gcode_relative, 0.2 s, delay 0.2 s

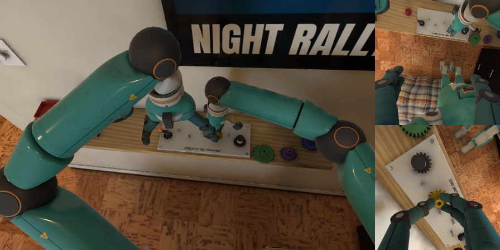R 540 140 922, 2 3 -100, -86 51 -1, 7, tips 0 -12 144, 12 12 145, -12 13 145. L 380 220 1194, 0 0 -100, 0 -100 0, 126, tips 0 75 145, 12 -74 147, -12 -74 147. Camera 124 134 1663, 51 13 -85, 6 -99 -11

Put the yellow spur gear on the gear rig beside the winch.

T1 G91 G1 X-1.7 Y-0.3 Z-1.5 A0.2 B0.7 C-1.3 S0.0
